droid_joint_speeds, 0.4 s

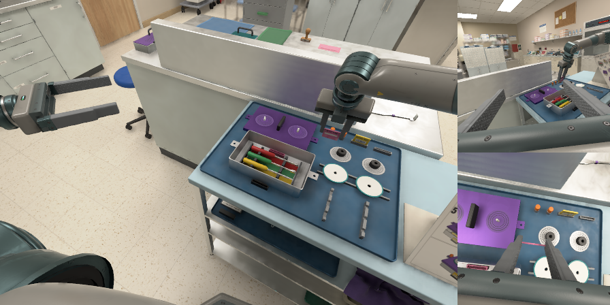R joints 94 26 -100 95 -110 81 83, 715 -127 121, 36 -13 -92, -18 -98 6, 49. L joints -24 48 53 124 122 -58 140, 448 437 305, 72 -69 -7, -69 -72 4, 128. Torso joints 754. Base. Camera 128 27 596, 62 21 -76, 32 -95 0

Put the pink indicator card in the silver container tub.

[-0.04, -0.46, 0.02, -0.05, -0.01, 0.21, 0.36, 0.64, 0.00, 0.00, 0.00, 0.00, 0.00, 0.00, 0.00, 0.00, 0.001, 0.000, 0.000, 0.000]
